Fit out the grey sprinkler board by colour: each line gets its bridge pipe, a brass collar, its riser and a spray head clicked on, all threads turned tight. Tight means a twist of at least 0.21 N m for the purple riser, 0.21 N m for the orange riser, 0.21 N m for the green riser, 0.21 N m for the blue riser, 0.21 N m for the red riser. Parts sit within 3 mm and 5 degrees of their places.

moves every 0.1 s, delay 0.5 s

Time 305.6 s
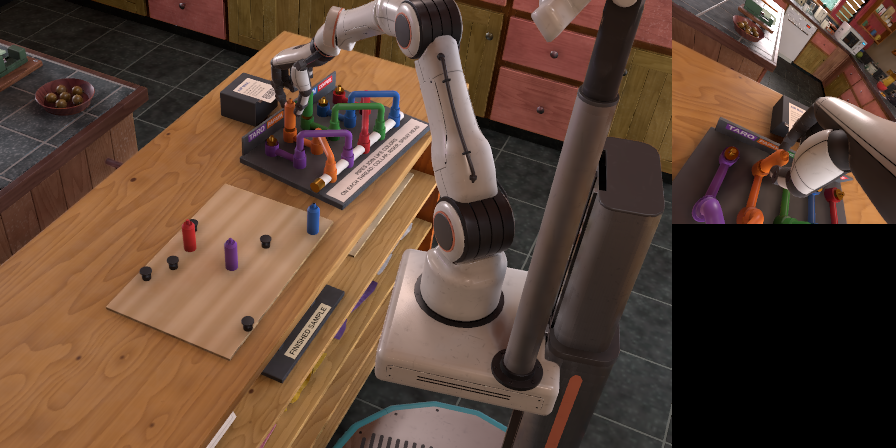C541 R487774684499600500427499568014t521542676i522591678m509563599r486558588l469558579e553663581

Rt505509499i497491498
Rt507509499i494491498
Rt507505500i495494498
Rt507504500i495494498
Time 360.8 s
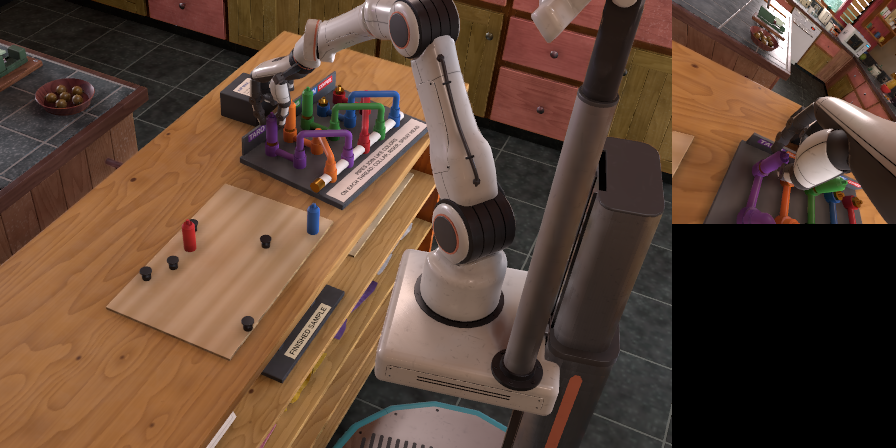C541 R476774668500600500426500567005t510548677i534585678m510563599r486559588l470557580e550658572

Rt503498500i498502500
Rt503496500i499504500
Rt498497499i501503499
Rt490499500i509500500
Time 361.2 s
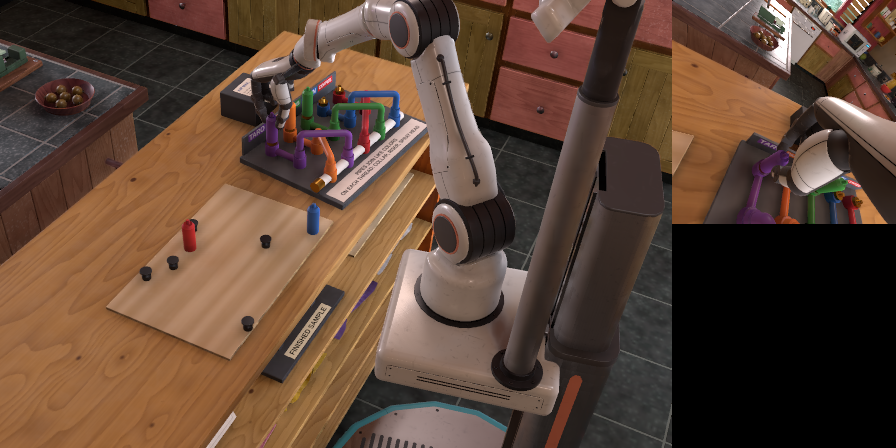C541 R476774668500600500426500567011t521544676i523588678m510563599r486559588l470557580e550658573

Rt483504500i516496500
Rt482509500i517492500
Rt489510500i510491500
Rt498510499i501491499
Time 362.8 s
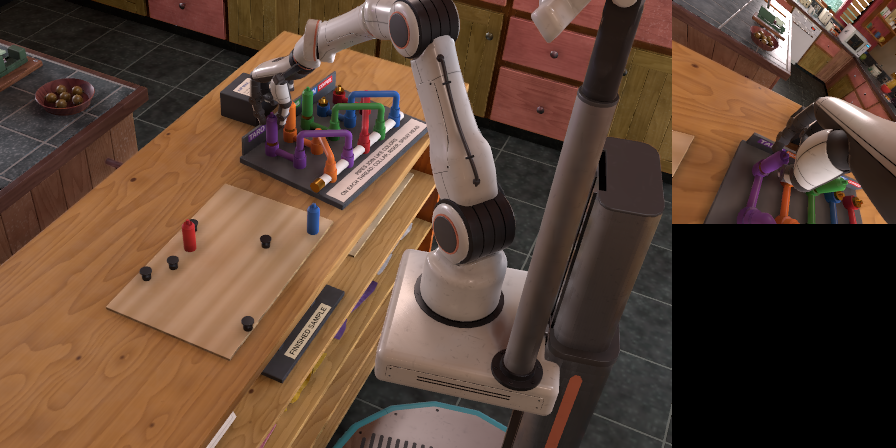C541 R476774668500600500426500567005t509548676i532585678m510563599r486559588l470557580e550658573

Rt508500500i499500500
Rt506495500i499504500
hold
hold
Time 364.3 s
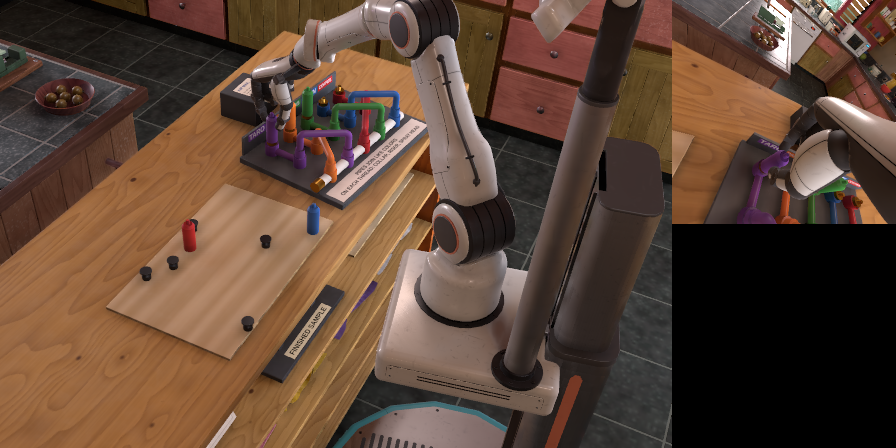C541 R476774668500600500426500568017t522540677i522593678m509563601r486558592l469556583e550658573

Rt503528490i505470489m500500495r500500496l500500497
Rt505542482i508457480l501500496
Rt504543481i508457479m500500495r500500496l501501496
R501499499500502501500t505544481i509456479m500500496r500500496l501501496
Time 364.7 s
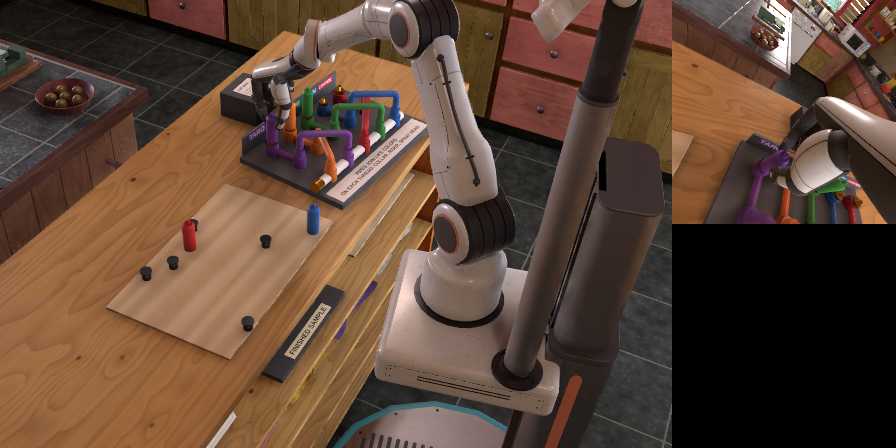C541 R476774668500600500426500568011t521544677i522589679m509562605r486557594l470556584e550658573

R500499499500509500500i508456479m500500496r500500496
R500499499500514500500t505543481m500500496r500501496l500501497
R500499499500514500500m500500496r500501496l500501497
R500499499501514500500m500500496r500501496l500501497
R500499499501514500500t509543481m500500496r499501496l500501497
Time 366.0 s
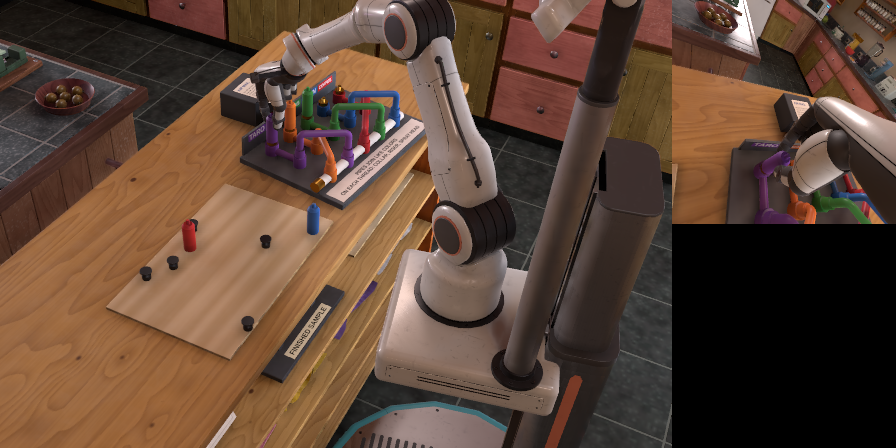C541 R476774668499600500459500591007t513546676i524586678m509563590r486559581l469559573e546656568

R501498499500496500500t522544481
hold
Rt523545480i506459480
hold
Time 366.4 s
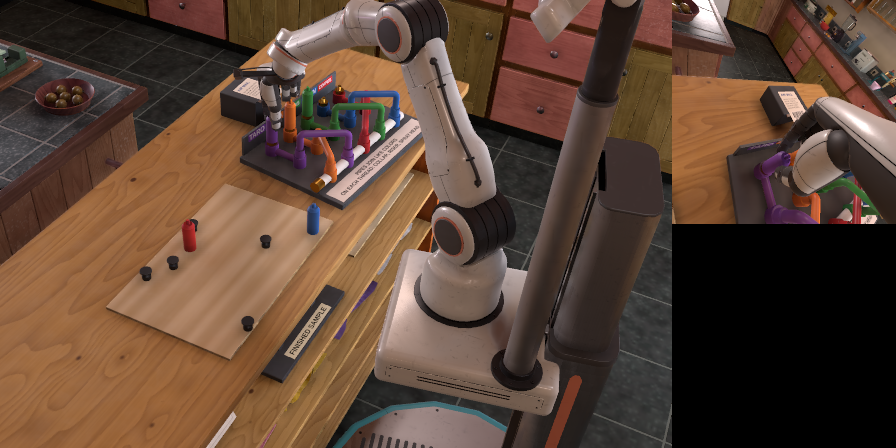C541 R476774668498600500482499598007t512546675i524586678m509564589r486561580l469560572e543657567

Rt523545480
Rt516530490i503472489
Rt504507499i500493498
R501497499t500499500i500501500
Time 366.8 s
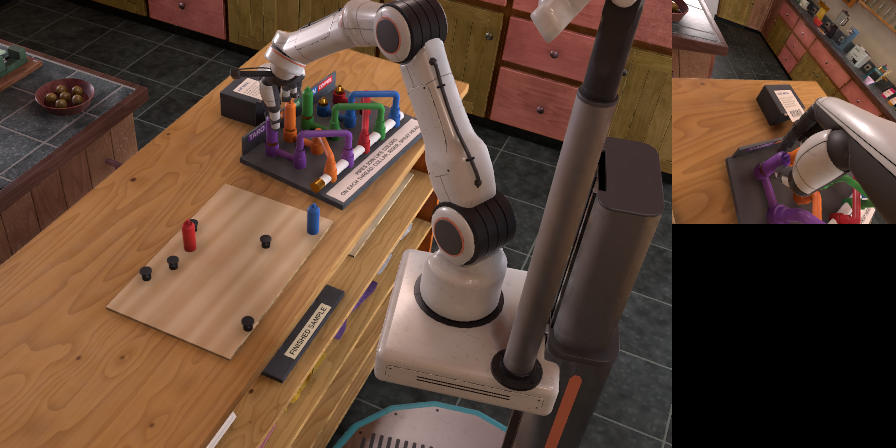C541 R476774668498600501481499598008t512546676i524585678m509564589r486561580l469560572e544657567

Rt500499500i500501500
R502493498t501499500i500502500
R501483497t501498500i500502500
R498474492t503493500i499506499m500499504r500499502l500499502
R493470479t506492500i498509499m500498509r500498506l500500504
R488473465t507495501i498506500m500497511r500498505l501498505
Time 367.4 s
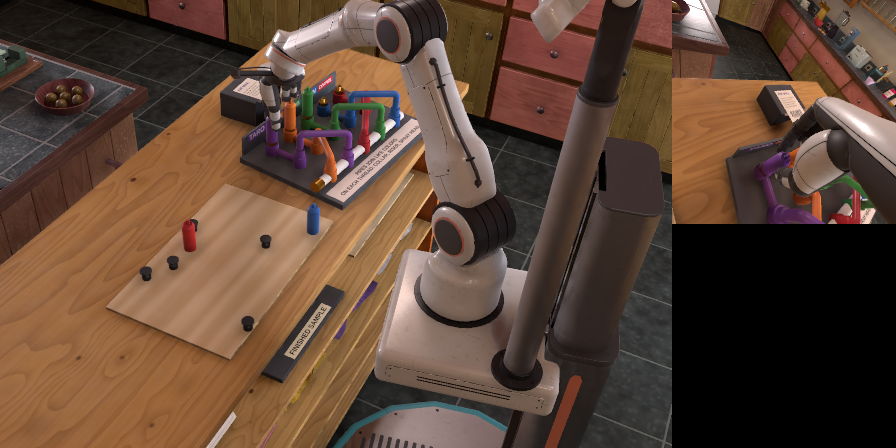C541 R476774668498600500481499598011t511543676i524588679m509564589r486561580l469560572e544657567

R484484455500499499500m500499510r500498509l501497508
R482495450t503500500m500500507
R481503448m500500503r500499506l500500504
R481507448m499501503l501500502
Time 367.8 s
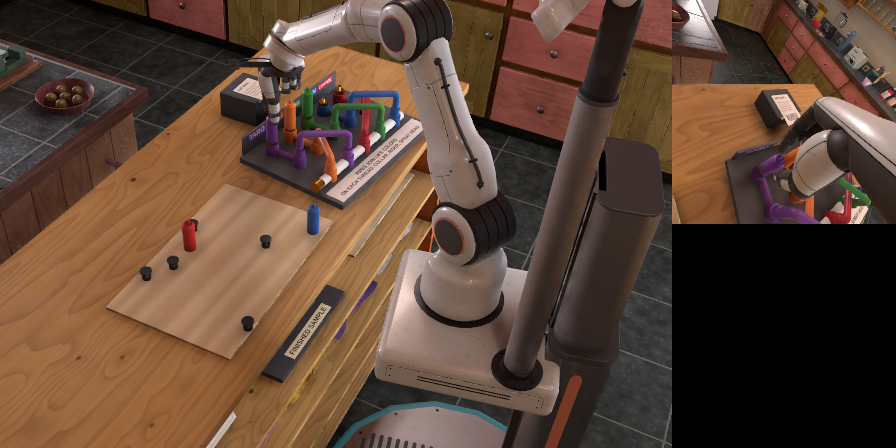C541 R474765664498600501482499598020t515538676i523594678m509562593r486559582l468559574e546653562

R481510448499499499500t501500500r500500502l501500502
R481510448
R482510449498499500500l500499501
R482511449498499500500
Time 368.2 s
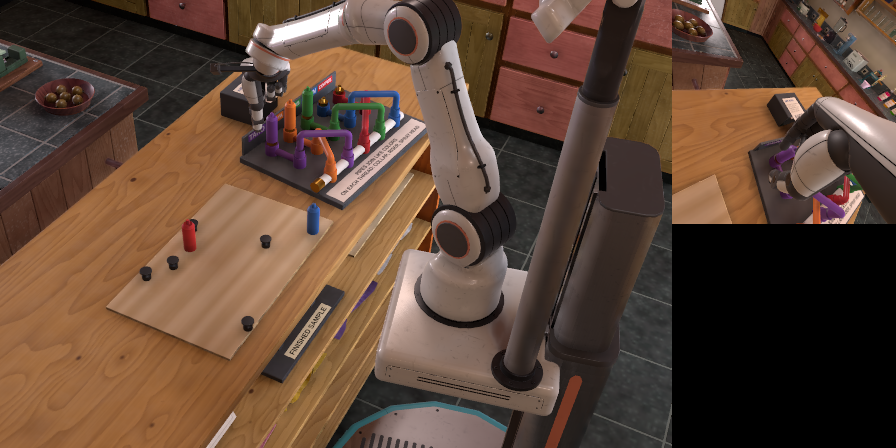C541 R466761644498600501481498598022t520536676i522597678m509561604r486557591l469556582e547649552

R481511449
R481511448
R482510449499499500500
R482511450
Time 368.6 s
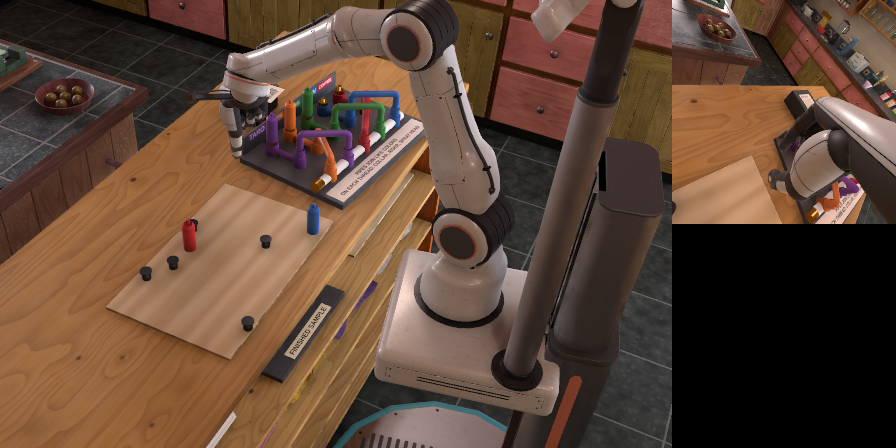C541 R457765622499600501481499598022t521536676i522597678m508562605r486557593l470556584e545648545

R483511452
R484510456499499499500
R488509467
R492507478498499500500
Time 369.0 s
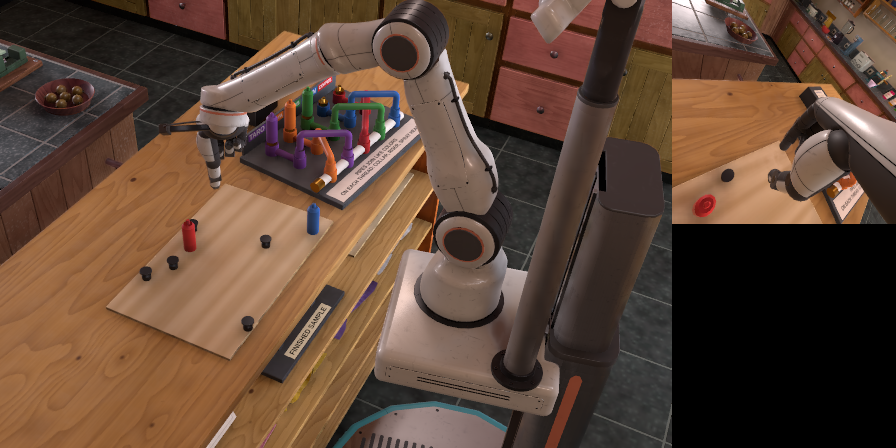C541 R448770600499600501480499598022t521536676i522597678m508562605r486557593l469555584e540648539

R498504490
hold
hold
hold
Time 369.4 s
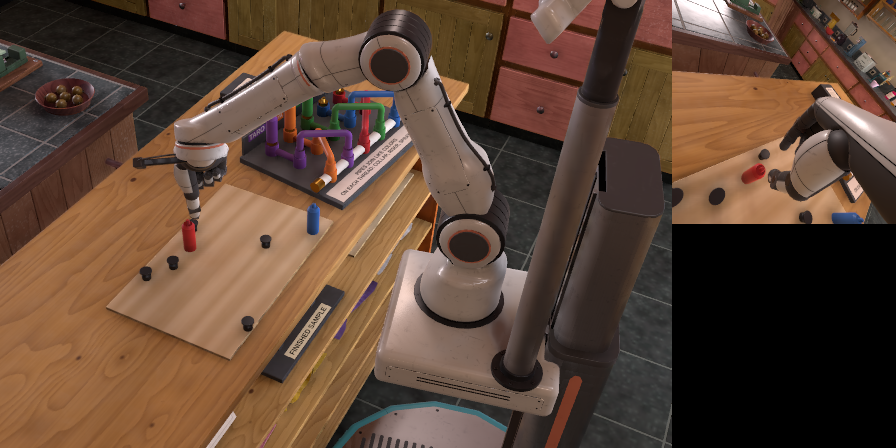C541 R440774582500600501479499598022t521536676i522597678m508562605r486557593l469555584e534651534

hold
hold
R501499501
R501499502
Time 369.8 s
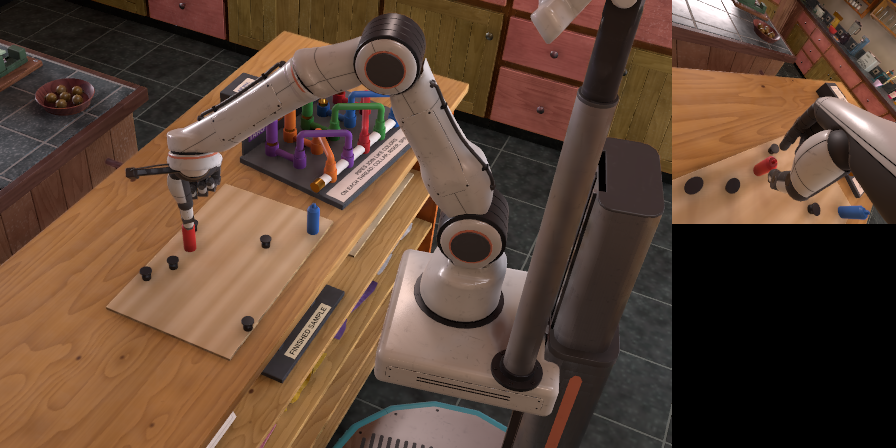C541 R439776580500600500479500598022t521536676i522597678m508562605r486557593l469555584e534651534

hold
hold
R501506500
R501513500
R501517500
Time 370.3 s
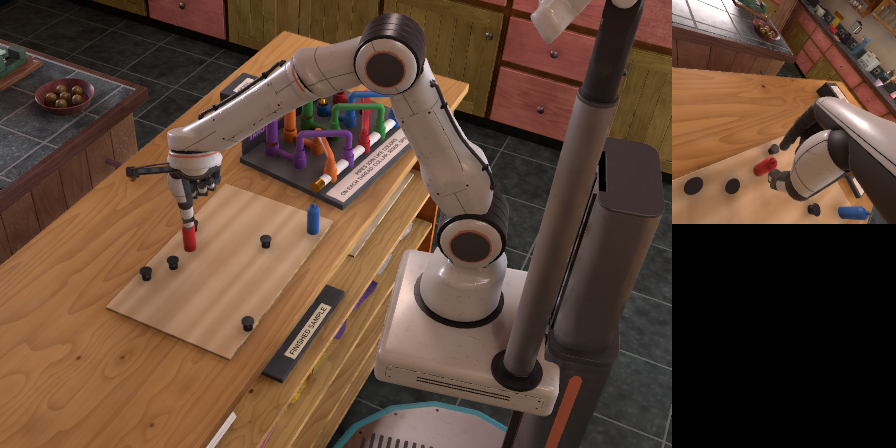C541 R439776580500600499478501598022t521536676i522597678m508562605r486557593l469555584e534651534

R501518500
R501516500
R502513500
R502507500
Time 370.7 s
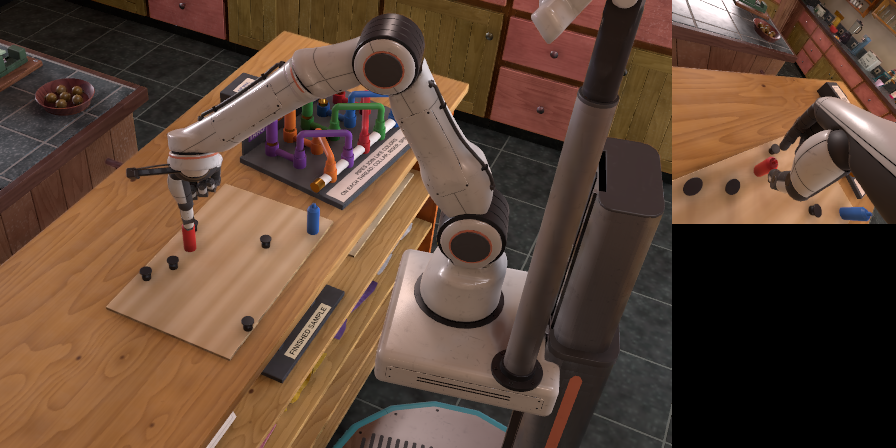C541 R439779580500600499479501598022t521536676i522597678m508562605r486557593l469555584e532652534

hold
hold
hold
Rt500504501i499494500
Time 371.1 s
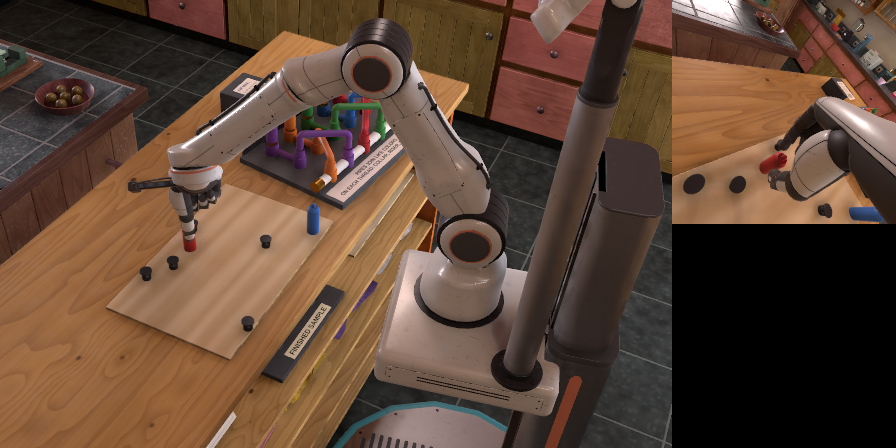C541 R439786580500600499479501598022t521536676i522597678m508562605r486557593l469555584e528654535

hold
Rt500505500i500494500
Rt500506500i500493500
Rt500506500i501493500
Rt500505500i501493500
Rt501504498i501494498
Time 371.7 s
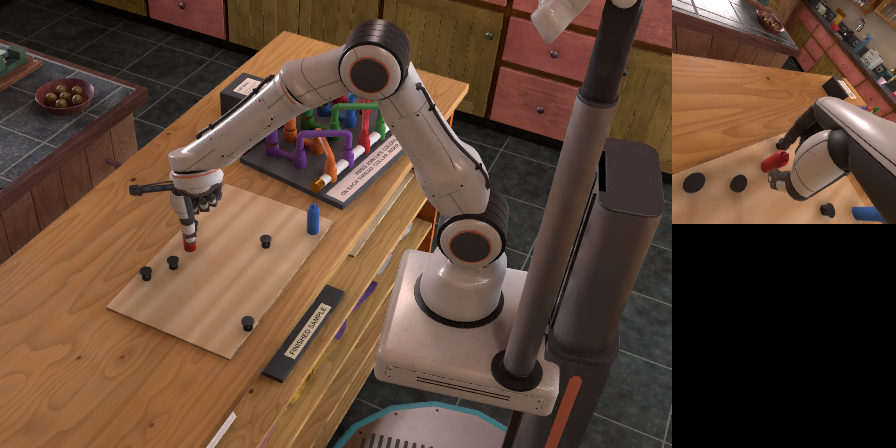C541 R439786580500600499479501598019t521538677i522595679m508562605r486557593l469555584e528654535

Rt501512496i501488496m500500496r500501497l501501497
Rt502519494i503482493r500500496l501501496
Rt502521494i503482494m500500495r500500496
R501492500i503482494m500500495r500500496l501501496
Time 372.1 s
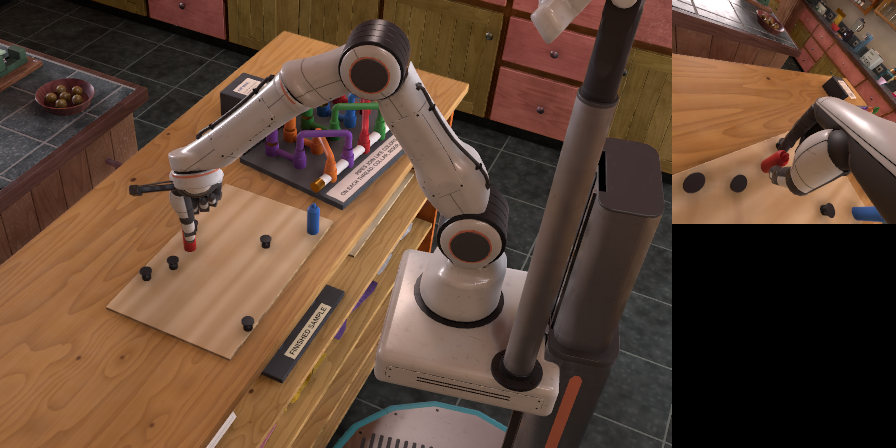C541 R439786580500600499479501598011t521543677i522588679m508562605r486557593l469555584e528654535

R501480501r500500496
R502466504m500500496r500501496l501501497
R505455510m500500496r499501496l500501497
R510453519500499500500
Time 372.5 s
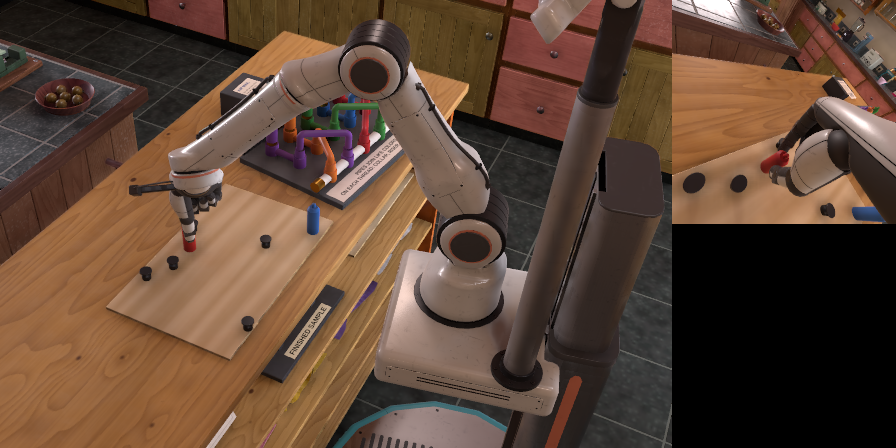C541 R439787580500600499479501598010t521543677i523586678m509562602r486557590l470556581e528654535

R515458529500498500500m500500496r499501496l500501497
R519467538500497499500m500500496l500501497
R522474545500497499500
R524482548500497500500m500501497r500502498l500501498
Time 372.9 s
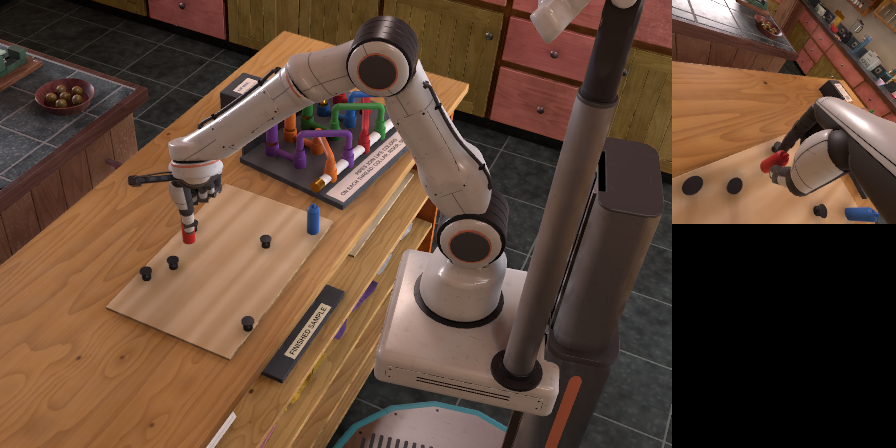C541 R440776581500600499478500598010t521543677i523586678m509563597r486558585l470557577e536650534

R525488550501497500500
R525491551501497500500
R524493550501497500500
R525493551501497501500
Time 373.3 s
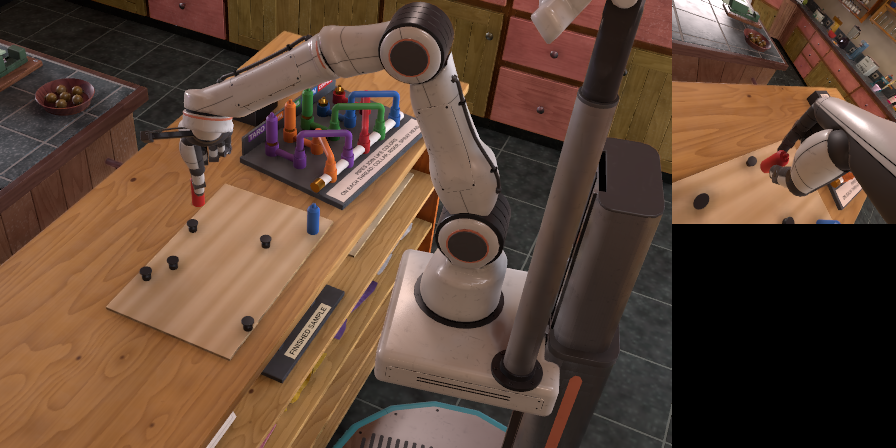C541 R446760595500600499475501597010t521543677i523586678m509563592r486559581l469559573e547645536

R524493549501497501500
R525493550501497500500
R525493549501497500500
R524493550501497500500
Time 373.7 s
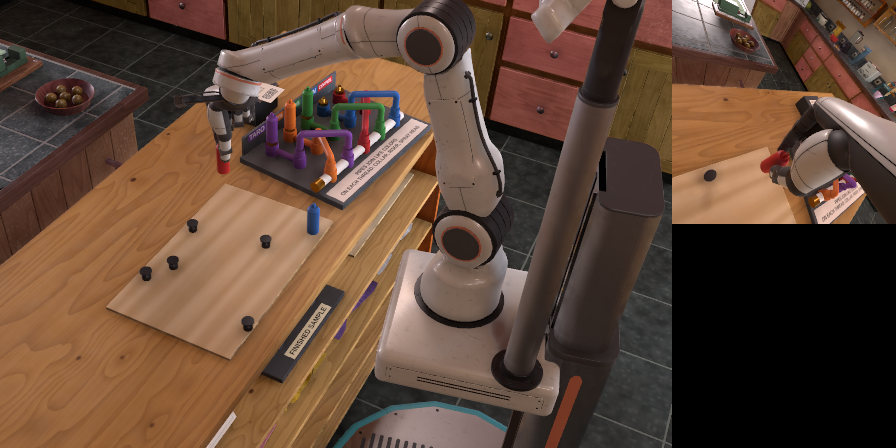C541 R456755613501600499471501596011t521543676i523586678m509564590r486560580l469560572e551644540

R524494550501498500500
R525494550501498500500
R525494549501497500500
R525493549501497500500
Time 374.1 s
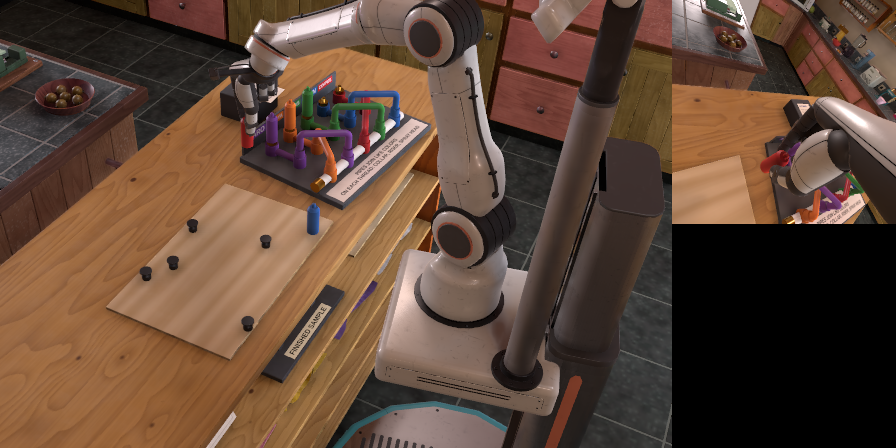C541 R469752638500600499465501594011t521543676i523586678m509564590r486560580l469560572e555645547

R525493549501497501500t503520494m500500499r500501499
R525493549501497501500
R525494549501497500500
R524494549501497500500
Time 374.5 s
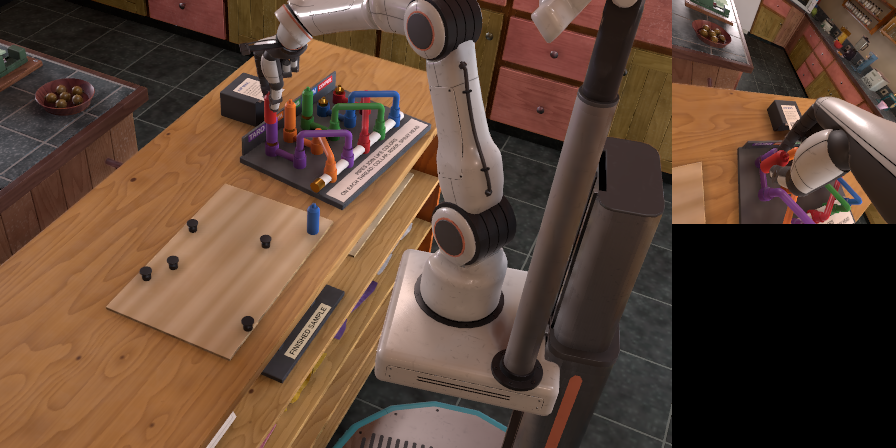C541 R478750657500600499462501592011t521543676i523586678m509564590r486560580l469560572e555647554

R524493549501497500500
R524493549502497500500
R524494549502497501500
R524497548501497501500
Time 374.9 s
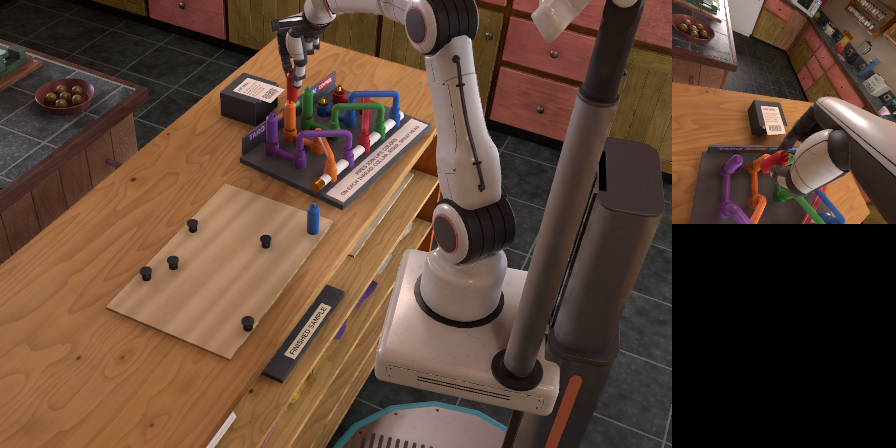C541 R491747681500600498456501590010t522544676i523586678m509564589r486561579l469560572e556653569

R524502548501497500500
R522512545501497500500
R519524539501497501500
R515535530
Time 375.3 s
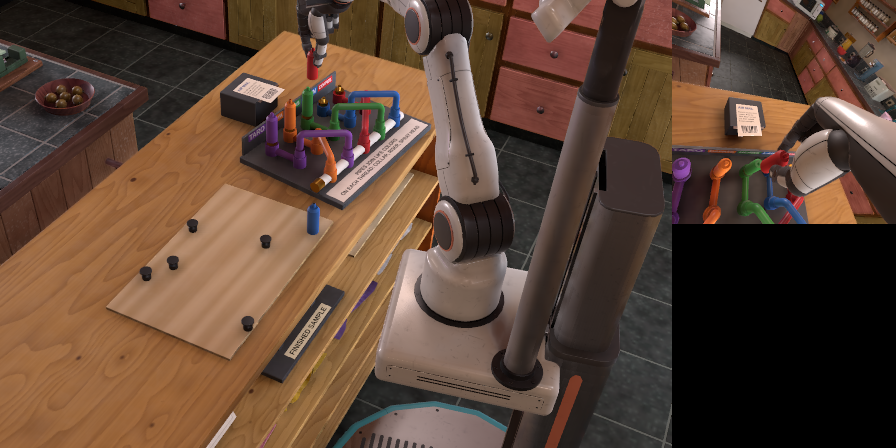C541 R502745703500600499452501588010t522544676i523586678m509564589r486561579l469560572e557664583

R510541520
R505540511
R502532504
R500520500
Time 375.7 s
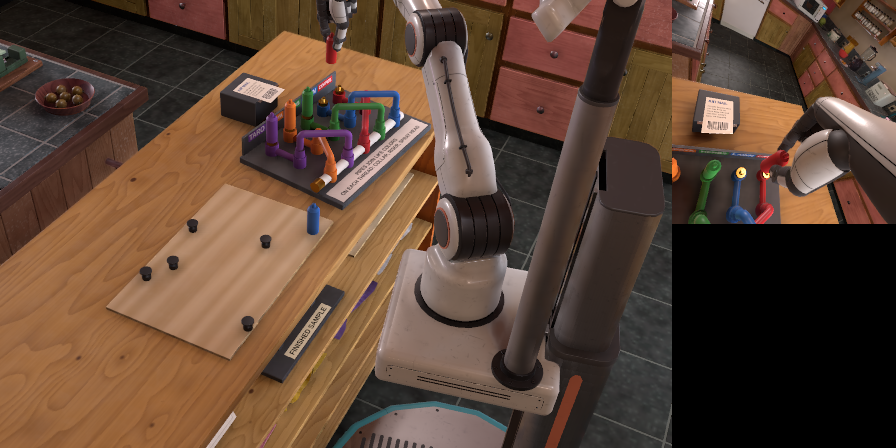C541 R512749723500600498447501585010t522544676i523586678m509564589r486561579l469560572e560683600

R500507499
R500500499501500500500
hold
hold
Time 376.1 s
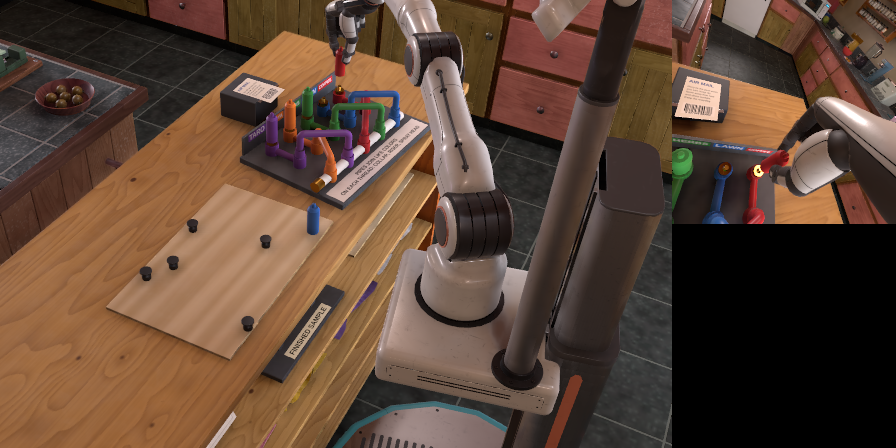C541 R516764731500600498446501584010t522544676i523586678m509564589r486561579l469560572e561693606

hold
R500498498
R499498497
hold
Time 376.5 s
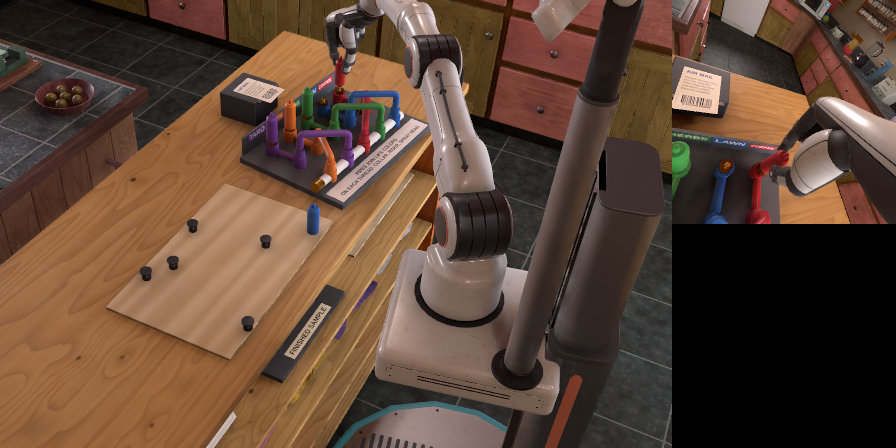C541 R517769732500600499446500584010t522544676i523586678m509564589r486561579l469560572e561694606

hold
hold
R501500499
R502502499
R502503499
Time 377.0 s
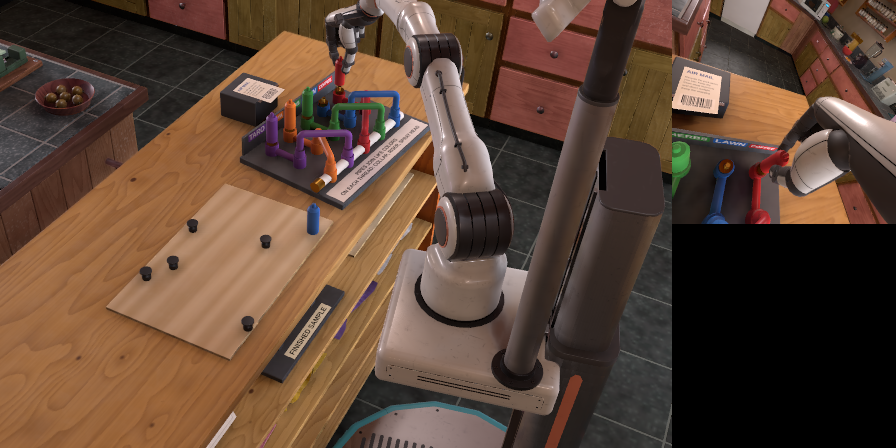C541 R516769731499600500446500584010t522544676i523586678m509564589r486561579l469560572e561693605

R502504499
R501504499
R501504499t504520494
R500504498
R500504498
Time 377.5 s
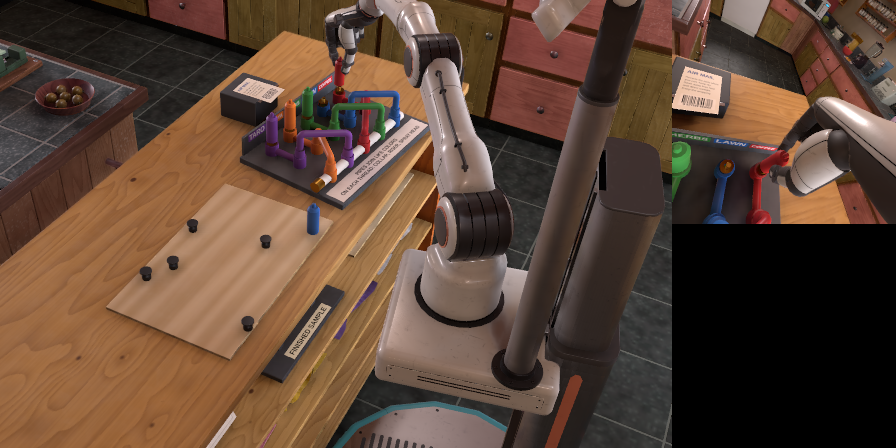C541 R516770731500600500446500584010t522544676i523586678m509564589r486561579l469560572e561694606

R500504499
R500503499
R500499498
hold
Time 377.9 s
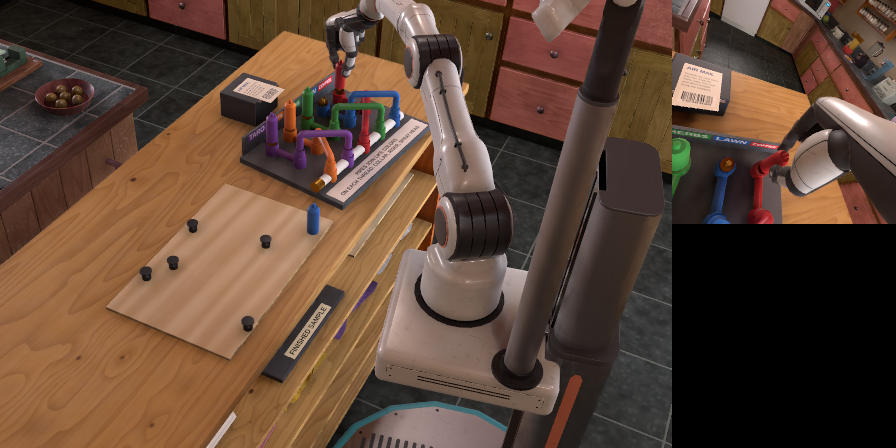C541 R517772731500600500446500584010t522544676i523586678m509564589r486561579l469560572e561694606

hold
hold
hold
hold
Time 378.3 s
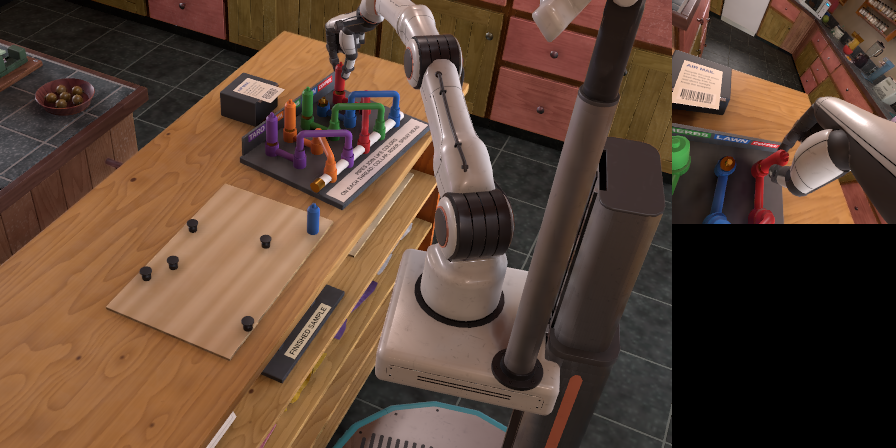C541 R517773731500600500446500584010t523544676i522587678m509564589r486561579l469560572e561694606

Rt501506499i501494499m500500501r500500501l500500501
Rt500497500i500503500m500500503r500499502l500499502
Rt499495500i501504500m500499504r500499503l501499503
Rt494497500i506503500m500499504r500499503l501499503
Rt487501500i512499500m500500503r500499503
Rt483507500i515494500m500500503r500500503l500500502
Rt486509500i513492500r500500502
R501498499t495509499i506492499m500500502r500500502l501500502
Rt503509499i498491498
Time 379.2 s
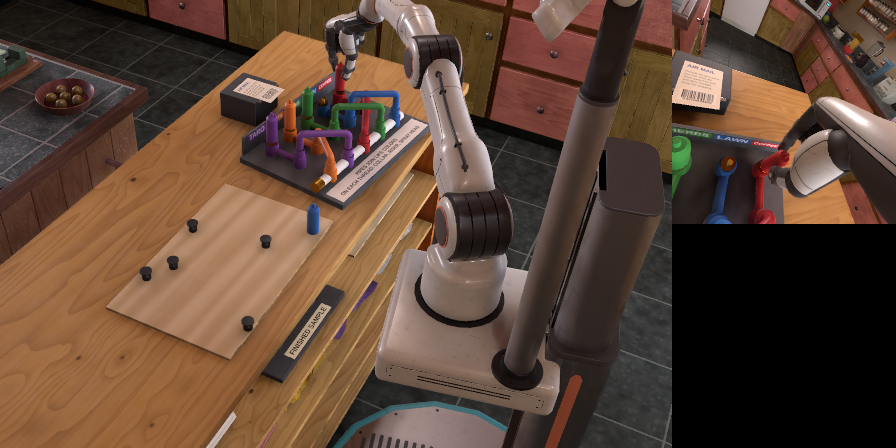C541 R517774731500600500446500584015t522540676i523590678m509563592r486560582l469559574e561694606

Rt507509499i494490498m500500501
Rt508506500i495493499m500500501r500500501
Rt508505500i496494498
Rt509504499i495495497m500500501l500499501
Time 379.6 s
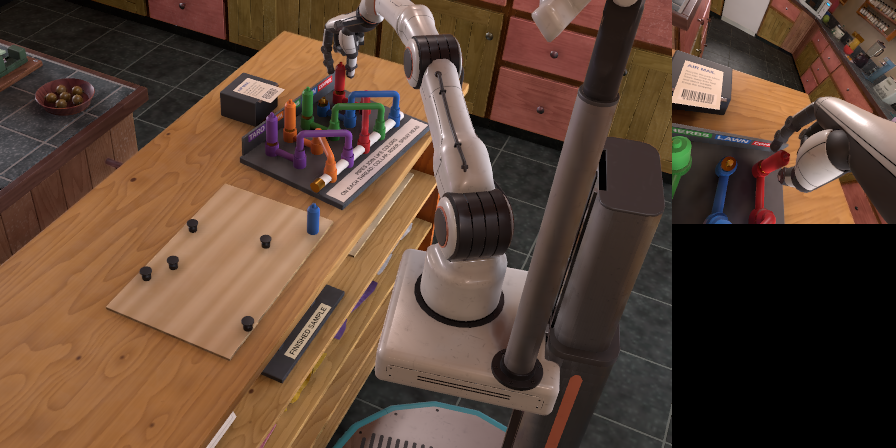C541 R517774731500600500446500584004t503548677i541583678m509563596r486559585l469558577e561694606

Rt510504499i494495497
Rt511504498i492495497
Rt513505498i492495497m500500501
Rt513506498i492493497r500500501
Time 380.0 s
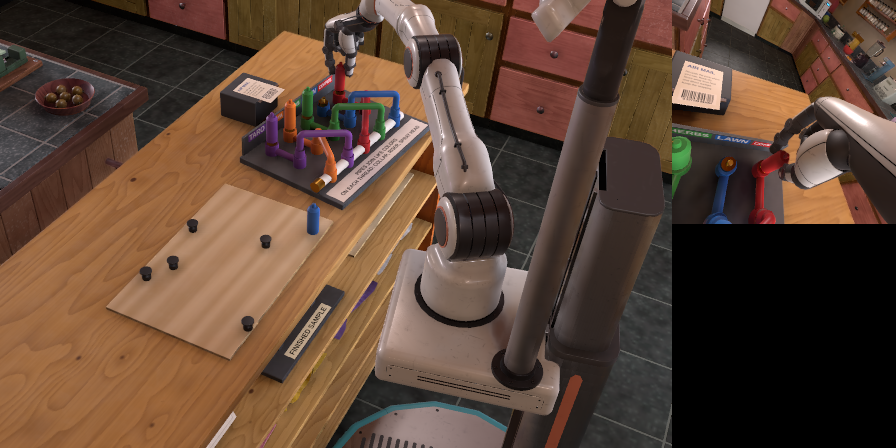C541 R517773731499600500446500584000t506550677i538580679m509563597r486559587l470558578e561694606

Rt512508498i493492498
Rt510509498
Rt505500500i497500500
Rt503497499i498502499
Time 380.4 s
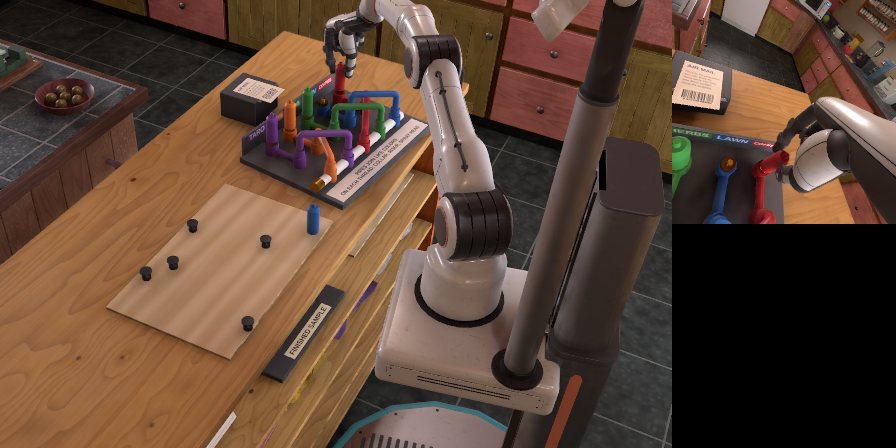C541 R517774731500600500446500584007t511546676i532585679m509563598r486559587l469557579e561694606

Rt502496499i499504499
Rt498497499i502503499
Rt489500500i509501500
Rt483505500i516496500
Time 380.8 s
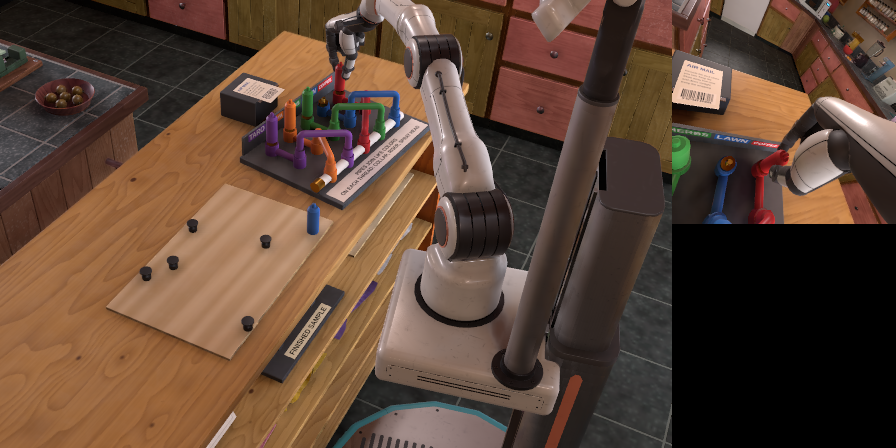C541 R517774731500600500446500584011t522543677i523587679m509563598r486559588l469557579e561694606

Rt482509500i516492500
Rt490509500i510491500
Rt499509500i501491499
Rt506509499i496490498
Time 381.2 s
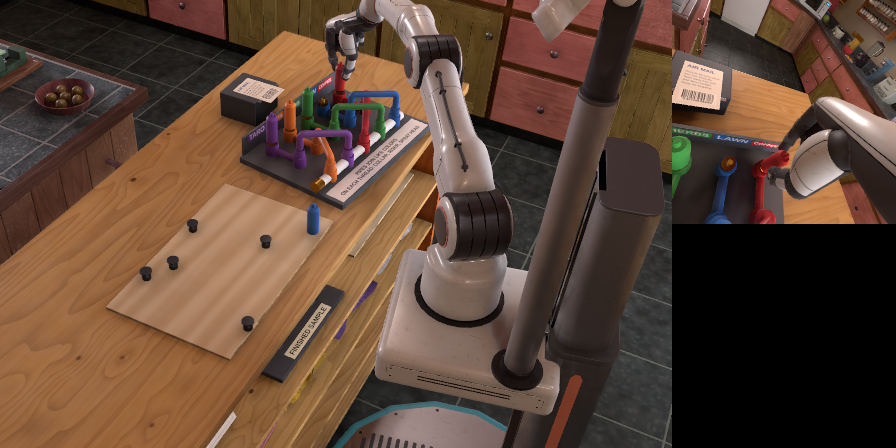C541 R517773731500600500446500584016t520540676i525591678m509563599r486559588l469557579e561694606

Rt507509499i494491498
Rt507505500i495494499
Rt508504500i495495498
Rt510504499i495495497
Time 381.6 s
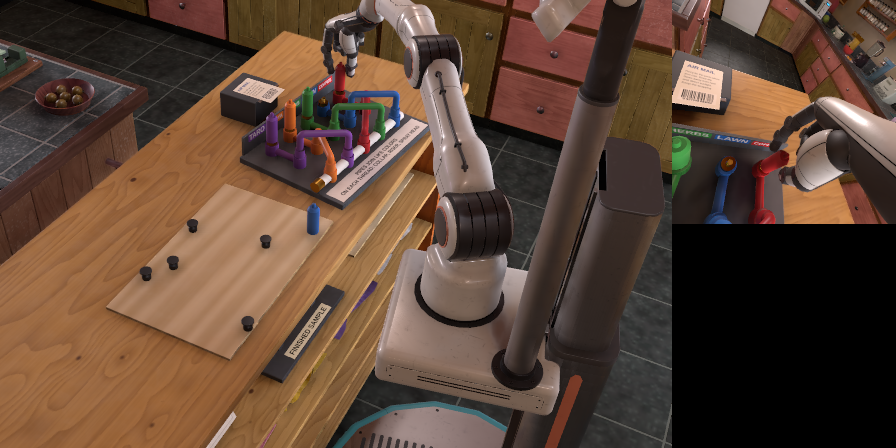C541 R517773731500600500446500584001t504550676i541581678m509563599r486559588l469557579e561694606

Rt511504498i493495497
Rt513504498i492495497
Rt513505498i491494497
Rt513507498i493493497
